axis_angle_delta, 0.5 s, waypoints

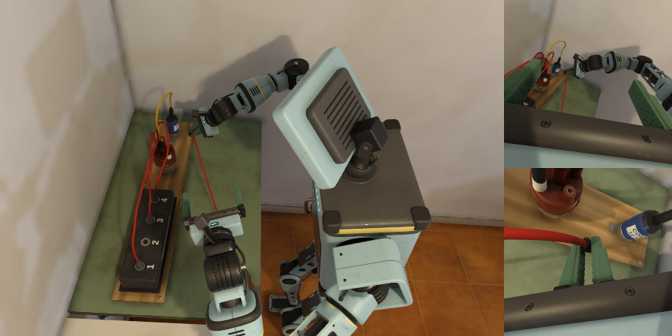R 529 -441 180, 64 -10 -77, 40 -80 44, 10. L 406 100 534, 21 -97 -7, -96 -22 19, 110. Base. Camera 359 615 1266, -5 -63 -77, -100 -2 9

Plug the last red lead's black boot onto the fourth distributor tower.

right position: 5.2 2.5 0.5; rotation: 0.95 0.17 -0.28 25.4; gripper: 0.1
left position: 0.0 0.0 0.0
